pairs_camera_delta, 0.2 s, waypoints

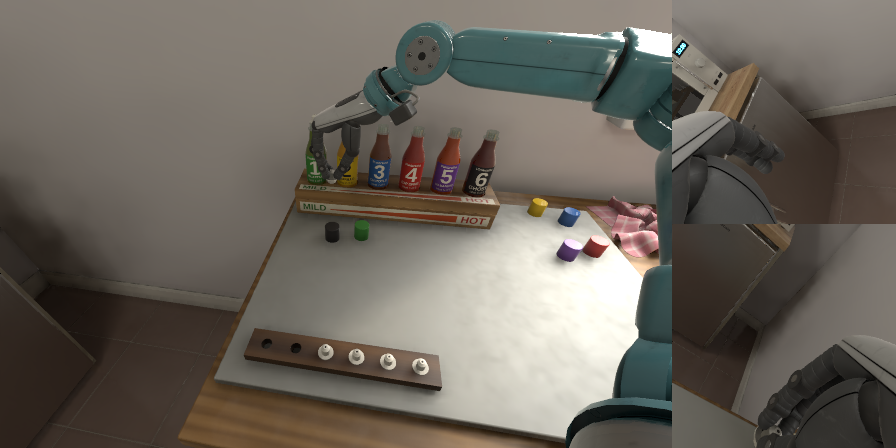R -7 -92 511, -10 76 65, -92 -32 23, 3, tips 15 36 124, 24 53 126, 6 55 125. L -485 153 7, 0 78 63, 58 51 -63, 96, tips 15 12 123, 21 -106 124, 4 -106 125. Base. Head -36 39. Camera 446, 0 -78 -63

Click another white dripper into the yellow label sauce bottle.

R: position x=+20 y=-91 z=+44 rotation rx=+0.7 ry=+12.5 rz=+9.8 grip=-3 thumb thumb_x=+1 thumb_y=+10 thumb_z=-3 index index_x=-2 index_y=-5 index_z=-2 middle middle_x=+0 middle_y=-4 middle_z=-2 | L: position x=+0 y=+1 z=+0 rotation rx=-0.2 ry=-0.1 rz=+0.0 | base forward=+0 left=+0 turn_left=+0.0
